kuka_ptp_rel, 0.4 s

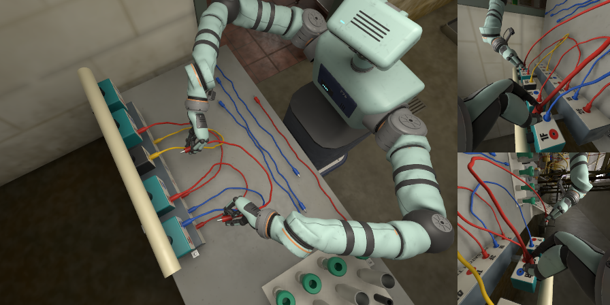R joints 120 57 -82 84 116 -42 -37, 680 -36 257, 68 7 -73, 1 100 10, 3, tips 13 28 104, 13 51 105, 6 38 52. L joints 118 75 -86 83 144 -49 -65, 679 188 262, 66 -8 -75, 0 99 -10, 3, tips 6 -28 104, 14 -49 105, 5 -38 53. Torso joints 131. Base. Camera 694 240 912, -15 -30 -94, -87 50 -2

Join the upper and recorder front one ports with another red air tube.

R: PTP_REL {A1 -7.30, A2 -2.67, A3 -0.12, A4 -1.37, A5 -5.45, A6 5.76, A7 -2.98}
R: GRIP(0.0)
R: SET_thumb({thumb_x -1.4, thumb_y -0.6, thumb_z 0.0})
R: SET_index({index_x 1.0, index_y -0.4, index_z -0.9})
L: PTP_REL {A1 -1.87, A2 -1.07, A3 0.87, A4 -2.15, A5 0.65, A6 -0.16, A7 -2.10}
L: GRIP(0.0)
